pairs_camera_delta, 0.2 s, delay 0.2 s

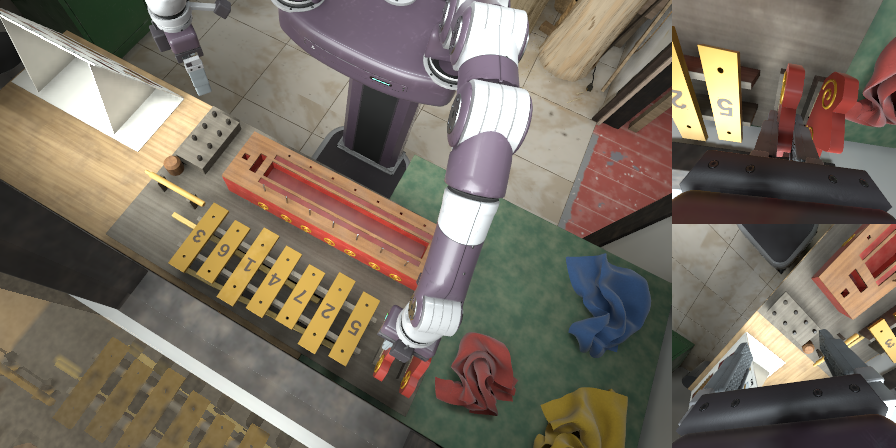R -290 -318 810, -4 34 94, 43 85 -29, 94. L 115 236 766, -13 49 86, 87 47 -14, 20. Base. Camera 1675, 5 -35 -93

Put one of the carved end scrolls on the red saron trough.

R: position x=+0 y=+0 z=+0 | L: position x=+9 y=-35 z=-60 rotation rx=-0.1 ry=+0.0 rz=+0.0 grip=-20 | base forward=+0 left=+0 turn_left=+0.0
